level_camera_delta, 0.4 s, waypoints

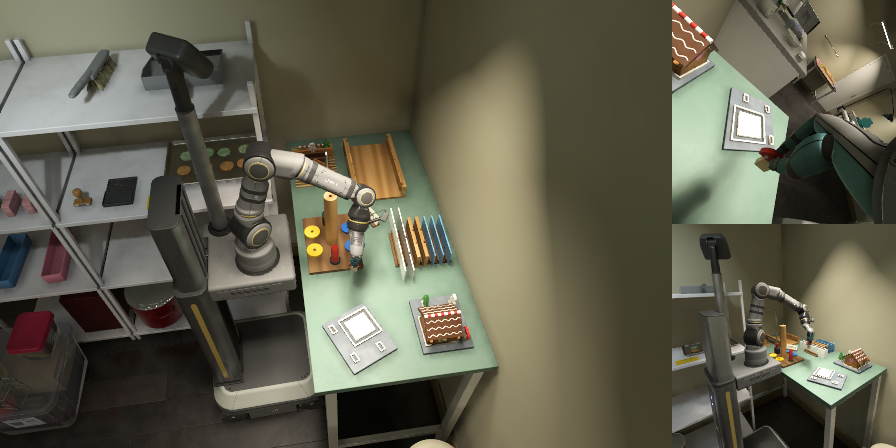R 45 1212 861, -10 100 0, -15 -1 -99, 0, tips 12 31 104, 13 47 106, 6 37 56. Base. Camera 2243, -1 77 64, 100 1 0

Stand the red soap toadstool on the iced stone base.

R461546404495561493501t501506498i501493498m500500500
